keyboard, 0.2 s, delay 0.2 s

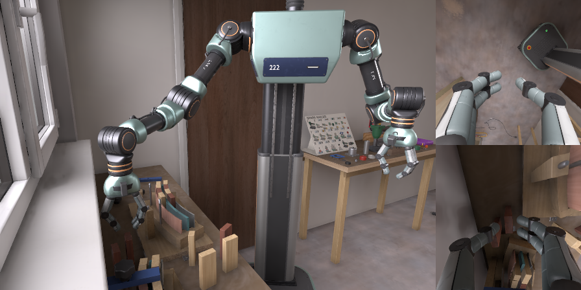R -252 389 663, 0 100 0, 90 0 43, 29, tips 0 -24 145, 12 22 147, -12 22 147. L 566 303 825, 0 100 0, -61 -1 80, 23, tips 0 21 145, 12 -19 146, -12 -19 146. Base. Camera 1320, 0 25 97, 100 1 0

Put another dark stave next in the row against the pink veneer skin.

R> x1
